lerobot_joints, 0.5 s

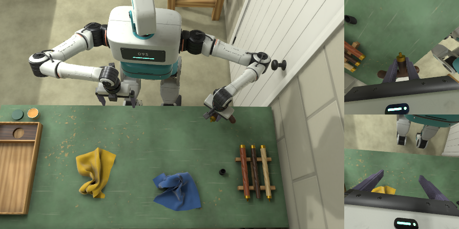R joints 114 32 -85 111 -64 99 -98, 359 -98 203, 0 0 -100, 0 100 0, 128. L joints 96 75 -80 117 -80 109 9, 357 364 125, -7 5 -100, -56 -83 0, 29. Torso joints 289. Base. Camera 878 144 1413, -37 1 -93, -7 100 3
{"right_j1.pos": 114.1, "right_j2.pos": 31.8, "right_j3.pos": -85.0, "right_j4.pos": 110.7, "right_j5.pos": -64.3, "right_j6.pos": 98.8, "right_j7.pos": -98.1, "right_grip.pos": 100, "left_j1.pos": 96.3, "left_j2.pos": 74.9, "left_j3.pos": -79.7, "left_j4.pos": 116.7, "left_j5.pos": -80.3, "left_j6.pos": 108.5, "left_j7.pos": 9.3, "left_grip.pos": 23, "t1.pos": 289.4, "forward.pos": 0.0, "left.pos": 0.0, "turn_left.pos": 0.0}

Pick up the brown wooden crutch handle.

{"right_j1.pos": 113.9, "right_j2.pos": 32.0, "right_j3.pos": -84.8, "right_j4.pos": 110.8, "right_j5.pos": -64.4, "right_j6.pos": 98.3, "right_j7.pos": -98.2, "right_grip.pos": 95, "left_j1.pos": 97.1, "left_j2.pos": 69.0, "left_j3.pos": -78.7, "left_j4.pos": 113.0, "left_j5.pos": -77.5, "left_j6.pos": 109.4, "left_j7.pos": 33.9, "left_grip.pos": 14, "t1.pos": 289.4, "forward.pos": 0.0, "left.pos": 0.0, "turn_left.pos": 0.0}
